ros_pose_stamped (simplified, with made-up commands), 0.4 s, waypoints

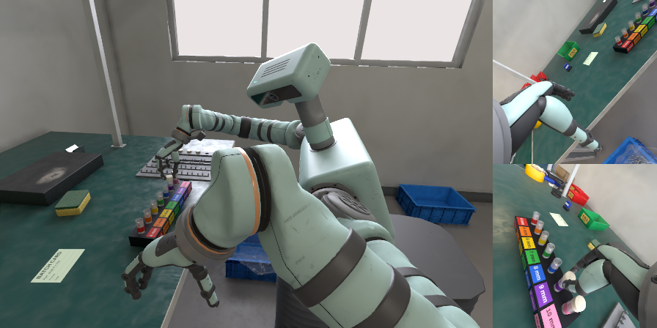R 604 -38 84, -10 18 -98, 78 62 4, 7, tips 13 26 105, 13 54 105, 5 38 53. L 355 434 194, 0 0 -100, -100 0 0, 81, tips 13 10 103, 18 -89 104, 3 -90 105. Base. Camera 224 648 494, 17 -88 -44, -98 -19 1
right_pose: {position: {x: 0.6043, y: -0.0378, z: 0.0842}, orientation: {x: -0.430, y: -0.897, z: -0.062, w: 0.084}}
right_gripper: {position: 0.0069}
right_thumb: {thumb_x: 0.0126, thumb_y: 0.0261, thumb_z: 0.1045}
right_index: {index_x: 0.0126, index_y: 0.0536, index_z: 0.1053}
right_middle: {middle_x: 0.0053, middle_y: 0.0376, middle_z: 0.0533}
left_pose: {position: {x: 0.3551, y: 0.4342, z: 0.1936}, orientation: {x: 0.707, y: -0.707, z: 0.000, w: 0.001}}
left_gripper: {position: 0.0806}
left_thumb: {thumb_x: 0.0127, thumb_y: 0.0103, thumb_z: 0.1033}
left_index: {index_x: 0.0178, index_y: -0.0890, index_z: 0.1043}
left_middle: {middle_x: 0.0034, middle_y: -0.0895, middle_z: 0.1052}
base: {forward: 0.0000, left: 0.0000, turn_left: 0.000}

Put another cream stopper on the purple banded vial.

right_pose: {position: {x: 0.6039, y: -0.0384, z: 0.0813}, orientation: {x: -0.430, y: -0.897, z: -0.062, w: 0.084}}
right_gripper: {position: 0.0000}
right_thumb: {thumb_x: 0.0126, thumb_y: 0.0251, thumb_z: 0.1045}
right_index: {index_x: 0.0126, index_y: 0.0527, index_z: 0.1053}
right_middle: {middle_x: 0.0053, middle_y: 0.0377, middle_z: 0.0533}
left_pose: {position: {x: 0.3552, y: 0.4343, z: 0.1935}, orientation: {x: 0.707, y: -0.707, z: 0.000, w: 0.001}}
base: {forward: -0.0001, left: 0.0001, turn_left: 0.000}
